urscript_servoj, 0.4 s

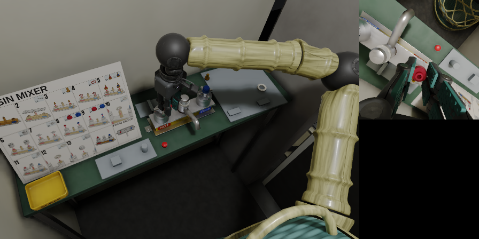R joints 118 32 88 110 -64 -93 -132, 608 -7 156, 0 0 -100, -50 86 0, 22. Torso joints 461. Base. Camera 147 155 832, 50 -22 -84, -29 -95 8
servoj([2.0533, 0.5633, 1.5301, 1.9209, -1.1153, -1.6317, -2.3059])
rq_move(205)
set_torso([0.461])
set_base([0.000, 0.000, 0.0000])

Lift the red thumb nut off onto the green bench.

servoj([2.0547, 0.6303, 1.4911, 2.0712, -1.1300, -1.5654, -2.0381])
rq_move(227)
set_base([0.000, 0.000, -0.0002])
